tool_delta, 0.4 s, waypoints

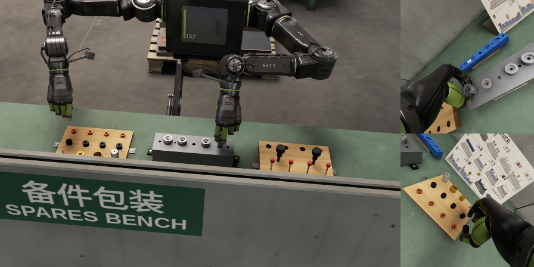R -389 977 1129, 0 100 0, 19 0 -98, 12, tips 17 28 106, 18 66 108, 6 43 74, -10 40 66, -22 39 60. L 103 963 1036, 0 100 3, 8 -3 100, 22, tips 15 -27 124, 24 -63 125, 6 -64 125, -10 -43 56, -21 -38 54. Base. Camera 1869, 3 68 73, 100 -4 0

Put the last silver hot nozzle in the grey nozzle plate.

R500500500t500500500i500500500m500501500r500500500l501500499 L500500509500500500485t502475491i498513496m500514494r500501499l501500500 B500500500
